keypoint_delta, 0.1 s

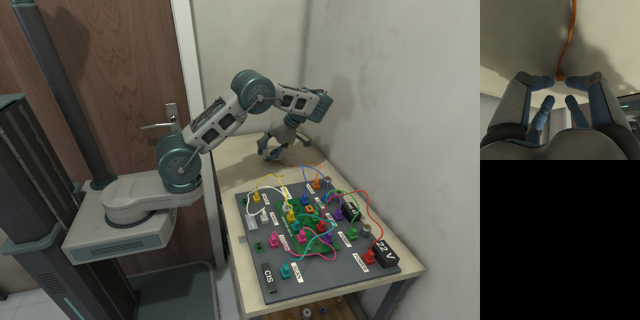R 83 521 825, -47 86 21, -84 -37 -39, 36, tips 0 -28 158, 27 0 158, 0 27 158, -28 0 157. Base. Camera 562, -3 56 83, 100 5 0

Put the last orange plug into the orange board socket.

R501512499496499500497497500i500500500m500500500r500500500 B500500500
